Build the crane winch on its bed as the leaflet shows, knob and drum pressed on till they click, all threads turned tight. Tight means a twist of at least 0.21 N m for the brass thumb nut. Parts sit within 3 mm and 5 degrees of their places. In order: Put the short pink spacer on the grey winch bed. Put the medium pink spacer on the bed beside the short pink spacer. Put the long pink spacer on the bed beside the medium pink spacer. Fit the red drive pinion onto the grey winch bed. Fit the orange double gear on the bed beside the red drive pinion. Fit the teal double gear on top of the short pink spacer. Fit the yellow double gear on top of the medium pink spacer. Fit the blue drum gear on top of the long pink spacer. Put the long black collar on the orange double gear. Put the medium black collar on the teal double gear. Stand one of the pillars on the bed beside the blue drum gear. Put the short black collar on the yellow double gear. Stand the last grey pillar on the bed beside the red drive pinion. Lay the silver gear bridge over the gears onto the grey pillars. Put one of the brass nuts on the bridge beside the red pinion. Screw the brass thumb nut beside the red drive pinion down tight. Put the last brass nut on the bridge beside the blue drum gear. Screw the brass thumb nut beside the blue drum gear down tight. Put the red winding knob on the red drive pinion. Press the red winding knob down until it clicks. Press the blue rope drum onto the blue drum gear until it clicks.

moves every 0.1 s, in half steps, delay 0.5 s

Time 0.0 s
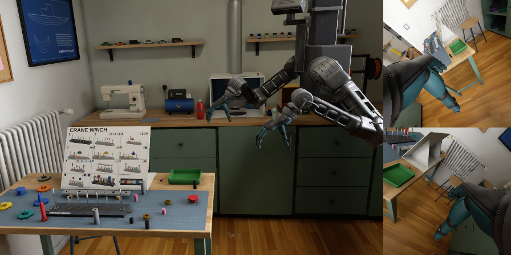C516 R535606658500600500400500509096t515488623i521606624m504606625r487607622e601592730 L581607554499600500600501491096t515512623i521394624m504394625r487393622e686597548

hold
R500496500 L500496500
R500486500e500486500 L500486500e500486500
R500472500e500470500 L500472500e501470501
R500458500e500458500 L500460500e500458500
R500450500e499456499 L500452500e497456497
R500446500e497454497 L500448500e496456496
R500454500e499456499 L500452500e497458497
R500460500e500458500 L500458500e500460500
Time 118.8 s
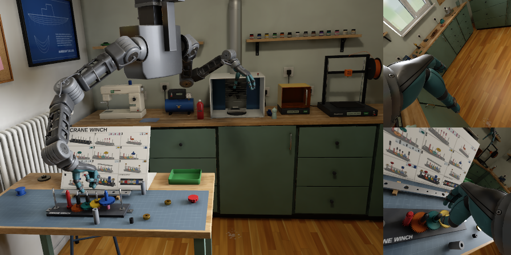C516 R394631532501600504558496581035t515522623i524572625m506573625r490540563e364544581 L578573724501600500419501558096t515512623i521394624m504394625r487393622e490563782

R589520554499500499500
R589520554499500499500
R585520556497500500500
R577518550
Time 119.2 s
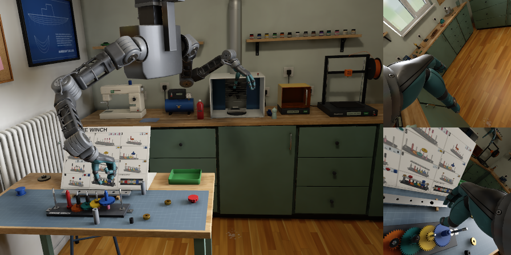C516 R413633544500600503558498581036t515521624i524573625m506573625r490540565e362545587 L578573724501600500419501558096t515512623i521394624m504394625r487393622e490563782

R563516540
R542514526499500499500
R526514517
hold
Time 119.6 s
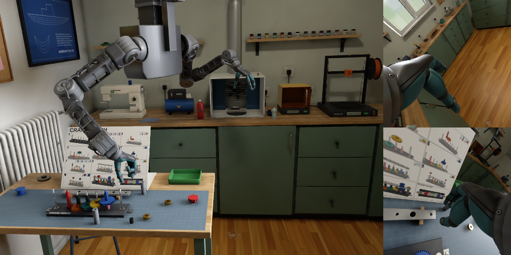C516 R430637554500600501558499581036t515521624i524573625m506573625r490540566e364549588 L578573724501600500419501558096t515512623i521394624m504394625r487393622e490563782

R503504503500500500500
R500500500
hold
R500502497
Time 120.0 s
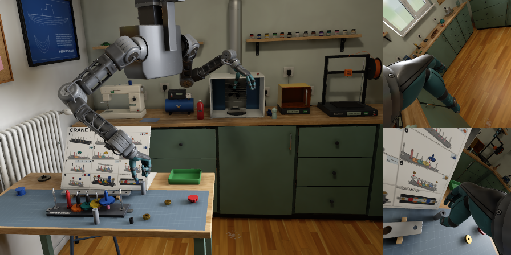C516 R440640560500600500558500582036t515521624i524573625m506573625r490540566e367553588 L578573724501600500419501558096t515512623i521394624m504394625r487393622e490563782

R499516496
R499528496
R500530497
R499526499
R499522499
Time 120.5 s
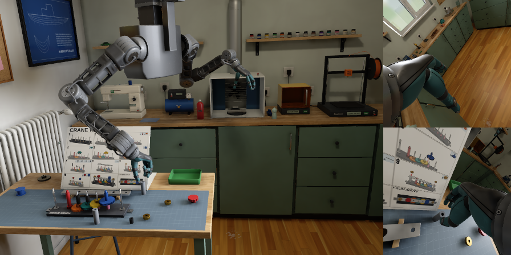C516 R441640561500600500558500581036t515521624i524573625m506573625r490540566e367554588 L578573724501600500419501558096t515512623i521394624m504394625r487393622e490563782

R500520500
hold
hold
hold
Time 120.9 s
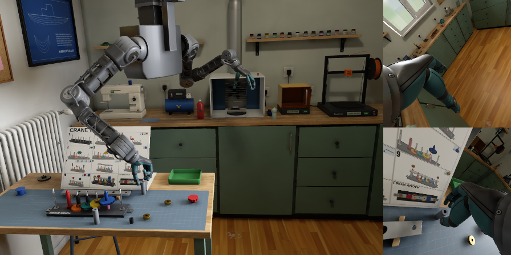C516 R441646560500600500558499582036t515521624i524573625m506573625r490540566e370556588 L578573724501600500419501558096t515512623i521394624m504394625r487393622e490563782

Rt500506500i500495500m500495500
Rt500512500i500489500m500489500
Ri500489500m500489500
Rt500503499i499500500m500499500
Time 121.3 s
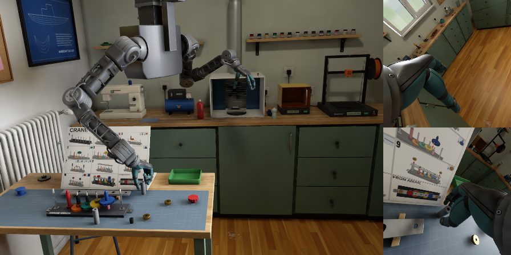C516 R441649560500600500558500582036t515521624i524573625m506573625r490540566e371558588 L578573724501600500419501558096t515512623i521394624m504394625r487393622e490563782

Rt501509497i499497499m500497498r500500498
Rt502515495i499494498m500494497r500500497
Rt502516495i499491498m500492497r500500497
Rt501513496m500494498r500500497
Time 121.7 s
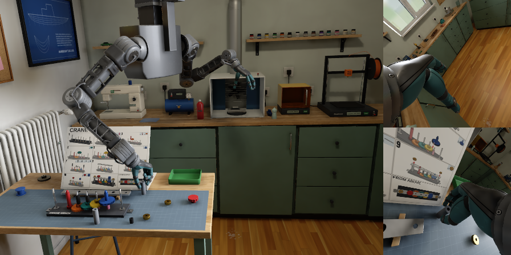C516 R441649560500600500558500582017t515531625i524563625m506563625r490540566e371558588 L578573724501600500419501558096t515512623i521394624m504394625r487393622e490563782

Rr500500497
R500492500r500500497
R499480499r500501497
R496466493r500501497
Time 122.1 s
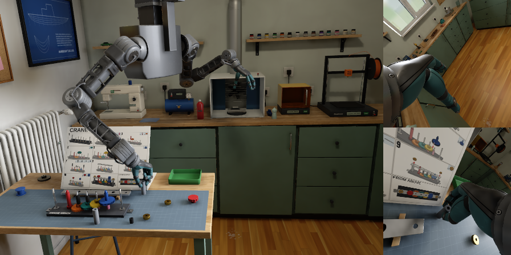C516 R441649560500600500558500582012t515536623i524563625m506561624r490540563e371558588 L578573724501600500419501558096t515512623i521394624m504394625r487393622e490563782

R494454484
R484446464r500501498
R474442440
R466440423
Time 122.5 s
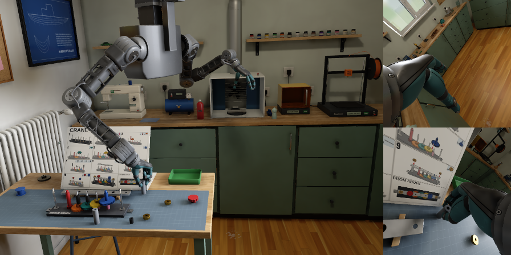C516 R440647560500600500558500582012t515535623i524563625m507561624r490541559e370557588 L578573724501600500419501558096t515512623i521394624m504394625r487393622e490563782

R463440417
R463440417
R465442419e505468463
R467456425
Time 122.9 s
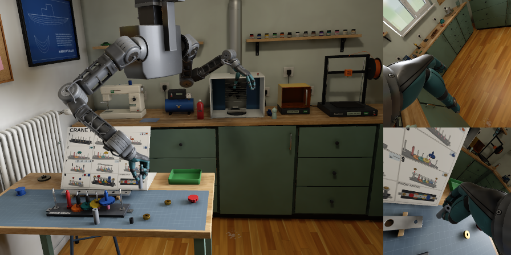C516 R436634550500600500558500582012t515535623i524563625m507561624r490542557e367551585 L578573724501600500419501558096t515512623i521394624m504394625r487393622e490563782

R471474435
R481498461
R491516481
R497516494499500501500
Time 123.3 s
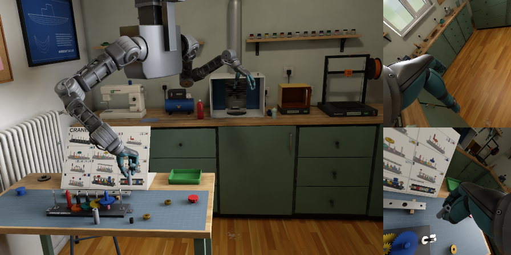C516 R429623535501600500558499581012t515535623i524563625m507561624r490542556e368545578 L578573724501600500419501558096t515512623i521394624m504394625r487393622e490563782

R499506499
hold
hold
hold
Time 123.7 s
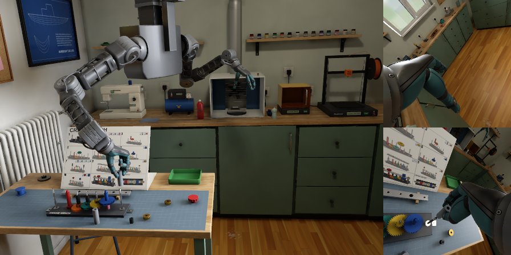C516 R425622525500600501558499582012t515535623i524563625m507561624r490542556e371544573 L578573724501600500419501558096t515512623i521394624m504394625r487393622e490563782

hold
R499502496508500503500
R498506491514500504500
R499508490511500501500
R499512499
